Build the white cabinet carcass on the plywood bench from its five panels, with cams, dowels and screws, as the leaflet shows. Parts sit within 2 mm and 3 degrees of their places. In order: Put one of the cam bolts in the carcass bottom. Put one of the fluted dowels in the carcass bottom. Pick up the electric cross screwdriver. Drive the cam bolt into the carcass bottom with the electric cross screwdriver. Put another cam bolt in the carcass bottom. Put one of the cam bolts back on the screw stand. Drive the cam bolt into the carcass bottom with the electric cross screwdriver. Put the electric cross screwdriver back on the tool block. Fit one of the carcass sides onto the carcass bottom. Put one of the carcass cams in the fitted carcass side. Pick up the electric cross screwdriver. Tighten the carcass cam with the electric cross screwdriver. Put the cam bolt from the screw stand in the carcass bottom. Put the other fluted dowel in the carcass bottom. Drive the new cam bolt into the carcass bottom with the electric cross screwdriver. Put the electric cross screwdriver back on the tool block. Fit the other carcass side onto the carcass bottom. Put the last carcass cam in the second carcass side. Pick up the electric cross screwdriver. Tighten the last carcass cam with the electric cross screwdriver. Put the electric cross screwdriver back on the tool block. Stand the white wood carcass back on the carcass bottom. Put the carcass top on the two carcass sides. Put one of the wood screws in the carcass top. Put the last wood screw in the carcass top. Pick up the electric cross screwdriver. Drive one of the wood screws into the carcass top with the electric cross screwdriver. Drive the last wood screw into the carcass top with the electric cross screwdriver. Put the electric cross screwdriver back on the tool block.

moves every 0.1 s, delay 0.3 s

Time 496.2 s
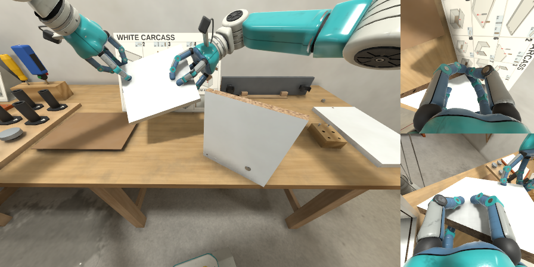C541 R485535336428547450460530586019t500484621i517500622m500516623r484500622e571503307 L444528351523577560439464570046t500505619i511500621m500445622r490500623e391488259 E485542

Lt500517500m500487497
Lm500487496
Lt500503500m500487495
Li502500500m500487494
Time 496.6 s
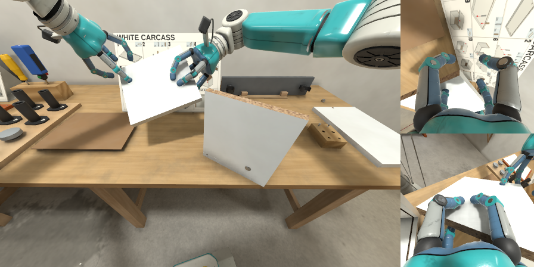C541 R486535335428548449459531586019t500484621i517500622m500516623r484500622e571503307 L443528351522577560439463570094t500541623i540500624m500433625r460500624e391488259 E485542

Lt500501500m500487493r499500500
Lm500486492
Lm500486492
Lm500485492
